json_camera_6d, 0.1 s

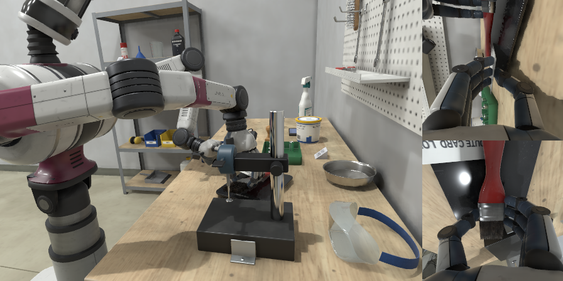R 97 114 780, 16 98 11, 81 -7 -58, 45, tips 0 -33 145, 23 29 147, 0 30 147, -23 27 146. L 87 82 923, 82 37 -44, -20 90 39, 0, tips 0 8 144, 23 -5 146, 0 -6 146, -23 -7 146. Camera 387, -7 -96 -27
{"right": {"position": [0.097, 0.114, 0.780], "rotation": [0.563, -0.184, 0.806, 0.811, -0.068, -0.582], "gripper": 0.045, "thumb": [0.000, -0.033, 0.145], "index": [0.023, 0.029, 0.147], "middle": [0.000, 0.030, 0.147], "ring": [-0.023, 0.027, 0.146]}, "left": {"position": [0.087, 0.082, 0.923], "rotation": [-0.541, 0.230, -0.809, -0.198, 0.900, 0.388], "gripper": 0.000, "thumb": [0.000, 0.008, 0.144], "index": [0.023, -0.005, 0.146], "middle": [0.000, -0.006, 0.146], "ring": [-0.023, -0.007, 0.146]}}

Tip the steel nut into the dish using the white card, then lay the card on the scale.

{"right": {"position": [0.093, 0.095, 0.776], "rotation": [0.562, -0.183, 0.807, 0.811, -0.067, -0.581], "gripper": 0.030, "thumb": [0.000, -0.007, 0.137], "index": [0.023, 0.012, 0.143], "middle": [0.000, 0.012, 0.142], "ring": [-0.023, 0.014, 0.142]}, "left": {"position": [0.088, 0.083, 0.922], "rotation": [-0.541, 0.229, -0.810, -0.201, 0.899, 0.388], "gripper": 0.000, "thumb": [0.000, -0.012, 0.133], "index": [0.023, 0.006, 0.140], "middle": [0.000, 0.011, 0.137], "ring": [-0.023, 0.005, 0.141]}}
